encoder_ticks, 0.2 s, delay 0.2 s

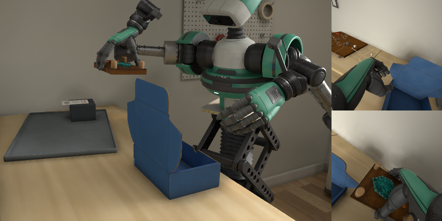R joints 99 43 -61 110 59 -106 73, 527 -150 293, 8 5 -100, 95 -32 6, 96, tips 15 -16 120, 21 113 120, 4 112 123, -12 112 120, -28 104 102. L joints 30 50 4 107 74 -65 51, 570 278 221, 23 -78 -59, -96 -29 0, 30, tips 15 -25 125, 21 -69 125, 4 -69 125, -12 -70 122, -27 -72 109. Torso joints 231. Base. Camera 1221 654 430, -73 -63 -26, -66 75 1
3170,2538,1353,3302,2719,838,2884,96,15,-16,120,21,113,120,4,112,123,-12,112,120,-28,104,102,2392,2622,2090,3267,2891,1303,2630,30,15,-25,125,21,-69,125,4,-69,125,-12,-70,122,-27,-72,109,231,0,0,2048

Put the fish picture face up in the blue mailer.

3251,2440,1254,3346,2764,871,2980,96,12,-6,122,21,103,124,4,104,124,-12,106,122,-28,105,102,2392,2622,2090,3268,2891,1303,2630,30,15,-24,125,21,-69,125,4,-69,125,-12,-70,122,-27,-72,109,231,0,0,2048
